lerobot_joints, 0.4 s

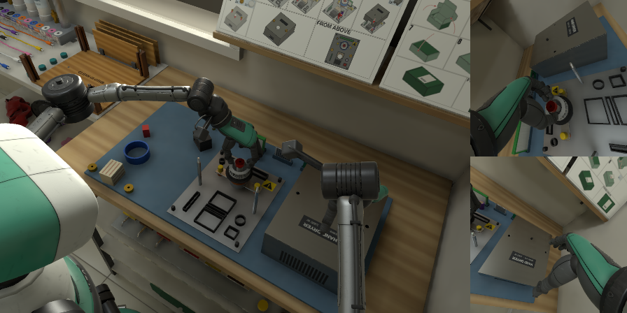R joints 128 54 -91 96 87 -77 33, 581 -207 259, 0 -1 -100, 98 19 0, 96, tips 15 -12 123, 21 106 124, 4 106 125, -13 107 122, -28 104 102. L joints 100 45 -80 94 87 -62 4, 589 94 110, -1 0 -100, -70 71 1, 33, tips 15 -23 124, 23 -71 125, 7 -71 125, -10 -40 66, -22 -39 60. Torso joints 186. Base. Camera 179 -357 811, 44 50 -75, 78 -62 4
{"right_j1.pos": 127.7, "right_j2.pos": 53.8, "right_j3.pos": -91.2, "right_j4.pos": 96.2, "right_j5.pos": 87.5, "right_j6.pos": -77.1, "right_j7.pos": 33.1, "right_grip.pos": 100, "right_thumb_x.pos": 15.0, "right_thumb_y.pos": -12.1, "right_thumb_z.pos": 123.1, "right_index_x.pos": 21.1, "right_index_y.pos": 105.7, "right_index_z.pos": 124.2, "right_middle_x.pos": 4.0, "right_middle_y.pos": 106.4, "right_middle_z.pos": 125.3, "right_ring_x.pos": -12.5, "right_ring_y.pos": 106.7, "right_ring_z.pos": 121.6, "right_little_x.pos": -28.1, "right_little_y.pos": 104.4, "right_little_z.pos": 102.2, "left_j1.pos": 99.6, "left_j2.pos": 44.6, "left_j3.pos": -80.0, "left_j4.pos": 94.2, "left_j5.pos": 87.2, "left_j6.pos": -62.4, "left_j7.pos": 4.2, "left_grip.pos": 34, "left_thumb_x.pos": 15.5, "left_thumb_y.pos": -23.0, "left_thumb_z.pos": 124.5, "left_index_x.pos": 23.5, "left_index_y.pos": -71.0, "left_index_z.pos": 125.5, "left_middle_x.pos": 6.5, "left_middle_y.pos": -70.8, "left_middle_z.pos": 124.9, "left_ring_x.pos": -9.8, "left_ring_y.pos": -40.3, "left_ring_z.pos": 66.0, "left_little_x.pos": -21.5, "left_little_y.pos": -38.9, "left_little_z.pos": 59.5, "t1.pos": 185.9, "forward.pos": 0.0, "left.pos": 0.0, "turn_left.pos": 0.0}

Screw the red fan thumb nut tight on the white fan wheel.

{"right_j1.pos": 127.5, "right_j2.pos": 53.8, "right_j3.pos": -91.4, "right_j4.pos": 96.2, "right_j5.pos": 87.4, "right_j6.pos": -76.9, "right_j7.pos": 33.1, "right_grip.pos": 100, "right_thumb_x.pos": 14.9, "right_thumb_y.pos": -12.0, "right_thumb_z.pos": 123.1, "right_index_x.pos": 21.1, "right_index_y.pos": 105.6, "right_index_z.pos": 124.3, "right_middle_x.pos": 3.9, "right_middle_y.pos": 106.3, "right_middle_z.pos": 125.3, "right_ring_x.pos": -12.6, "right_ring_y.pos": 106.7, "right_ring_z.pos": 121.6, "right_little_x.pos": -28.2, "right_little_y.pos": 104.3, "right_little_z.pos": 102.2, "left_j1.pos": 105.1, "left_j2.pos": 38.8, "left_j3.pos": -87.0, "left_j4.pos": 101.5, "left_j5.pos": 60.4, "left_j6.pos": -80.0, "left_j7.pos": 67.6, "left_grip.pos": 34, "left_thumb_x.pos": 15.4, "left_thumb_y.pos": -22.3, "left_thumb_z.pos": 124.5, "left_index_x.pos": 23.5, "left_index_y.pos": -71.0, "left_index_z.pos": 125.5, "left_middle_x.pos": 6.6, "left_middle_y.pos": -70.8, "left_middle_z.pos": 124.9, "left_ring_x.pos": -9.9, "left_ring_y.pos": -40.5, "left_ring_z.pos": 65.3, "left_little_x.pos": -21.3, "left_little_y.pos": -38.8, "left_little_z.pos": 59.7, "t1.pos": 186.8, "forward.pos": 0.0, "left.pos": 0.0, "turn_left.pos": 0.0}
